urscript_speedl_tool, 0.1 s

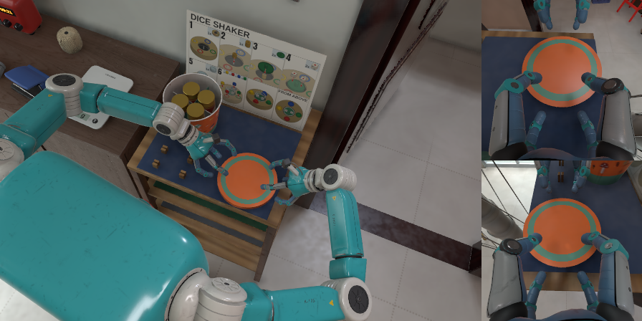R 132 1083 498, -66 70 26, 72 50 48, 80, tips 0 -47 123, 46 0 123, 0 46 123, -46 0 123. L -24 1086 561, 66 71 -25, 22 -50 -84, 80, tips 0 47 123, 47 0 123, 0 -47 123, -47 0 123. Camera 1150, 3 88 47, 100 -3 0

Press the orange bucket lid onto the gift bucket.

speedl(in_tool([-0.023, 0.024, 0.068, 0.00, 0.00, 0.00]), a=5) # right
rq_move(93) # right
set_thumb([0.000, 0.000, 0.000]) # right
set_index([0.000, 0.000, 0.000]) # right
set_middle([0.000, 0.000, 0.000]) # right
set_ring([0.000, 0.000, 0.000]) # right
speedl(in_tool([-0.019, -0.015, 0.056, 0.02, 0.02, -0.05]), a=5) # left
rq_move(93) # left
set_thumb([0.000, 0.000, 0.000]) # left
set_index([0.000, 0.000, 0.000]) # left
set_middle([0.000, 0.000, 0.000]) # left
set_ring([0.000, 0.000, 0.000]) # left
